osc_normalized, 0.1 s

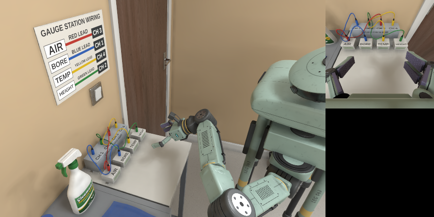R 306 -515 136, 20 -79 -58, -97 -24 0, 120. Base. Camera 933 -78 780, -70 -46 -54, -55 83 0

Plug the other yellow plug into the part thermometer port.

done
